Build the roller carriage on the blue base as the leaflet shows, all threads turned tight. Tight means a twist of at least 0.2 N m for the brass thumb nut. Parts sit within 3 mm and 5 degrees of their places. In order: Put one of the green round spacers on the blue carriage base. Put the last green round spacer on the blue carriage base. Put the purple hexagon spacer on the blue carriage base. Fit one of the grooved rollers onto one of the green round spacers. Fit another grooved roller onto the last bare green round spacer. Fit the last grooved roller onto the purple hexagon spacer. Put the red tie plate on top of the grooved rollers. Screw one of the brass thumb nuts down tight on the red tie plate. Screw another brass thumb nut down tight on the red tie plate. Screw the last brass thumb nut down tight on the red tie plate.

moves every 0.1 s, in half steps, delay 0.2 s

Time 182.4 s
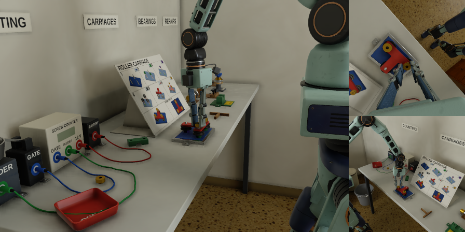C516 R518584521504600496562494422024e552443490

hold
hold
R504504502499500497518
hold
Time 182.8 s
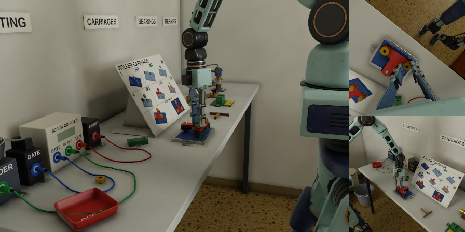C516 R518584521504600495552494414024e551443489

R502502501500500500500
hold
R500500500
R500500500504500502500
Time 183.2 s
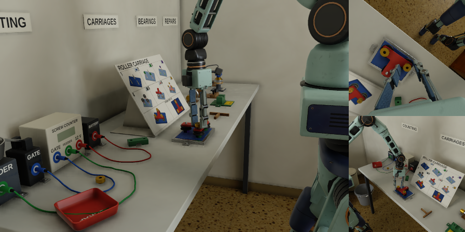C516 R519584521504600495552494415043e551443490

R502500501505500504500
R504498502507500505500
R504500502507500505500
hold
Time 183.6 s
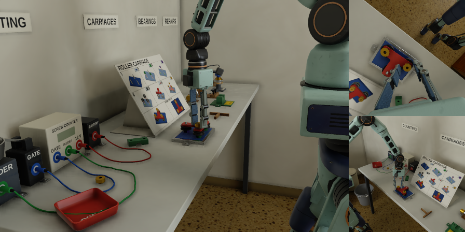C516 R519584521502600498552497414043e551442489

hold
hold
hold
R500500500500456500500
R500500500499410502500
